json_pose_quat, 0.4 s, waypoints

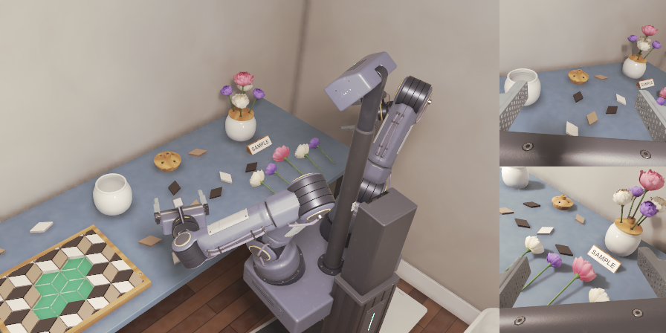R 350 -378 295, 69 66 -30, 72 -62 30, 110. L 219 404 363, 91 -39 -16, -38 -92 9, 110. Base. Camera -698 911 1322, 61 -49 -63, -59 -80 6
{"right": {"position": [0.350, -0.378, 0.295], "rotation": [0.129, -0.692, -0.414, -0.577], "gripper": 0.110}, "left": {"position": [0.219, 0.404, 0.363], "rotation": [0.159, 0.753, -0.120, 0.627], "gripper": 0.110}, "base": [0.000, 0.000, 0.000]}

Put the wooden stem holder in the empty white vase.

{"right": {"position": [0.350, -0.376, 0.295], "rotation": [0.128, -0.692, -0.414, -0.577]}, "left": {"position": [0.219, 0.406, 0.362], "rotation": [0.159, 0.752, -0.120, 0.628]}, "base": [0.013, 0.120, 0.190]}
